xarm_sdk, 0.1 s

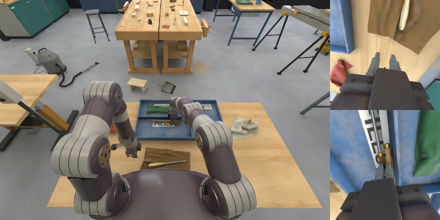R 563 -64 841, 2 0 -100, 100 0 2, 8. L 292 177 906, 0 0 -100, -100 0 0, 31. Base. Head 0 52. Camera 18 1 1679, 61 0 -79, 0 -100 0
right.set_servo_cartesian([562.8, -64.4, 841.0, 179.0, 0.0, 89.9])
right.set_gripper_position(75)
left.set_servo_cartesian([291.6, 177.2, 905.9, 180.0, 0.1, -90.1])
left.set_gripper_position(276)
base.move(0.0, 0.0, 0.0)
head.move(0.0, 52.1)

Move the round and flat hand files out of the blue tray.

right.set_servo_cartesian([551.8, -64.1, 839.0, 179.4, -0.1, 89.9])
right.set_gripper_position(81)
left.set_servo_cartesian([291.7, 177.2, 905.9, 179.9, 0.1, -90.1])
